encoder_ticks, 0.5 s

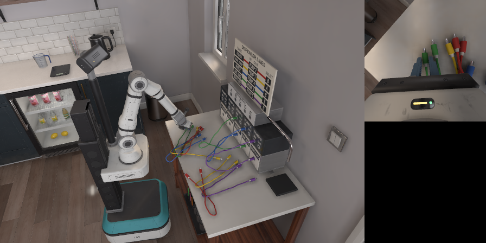R joints -12 15 137 79 22 -116, 466 172 796, 29 43 -85, 82 -57 -1, 18. Torso joints 347. Base. Camera 334 -1244 1997, 6 78 -63, 99 -12 -6
1906,2217,3603,2943,2294,732,18,347,0,0,2048

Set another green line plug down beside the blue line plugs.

1918,2185,3608,2875,2306,795,0,347,0,0,2048
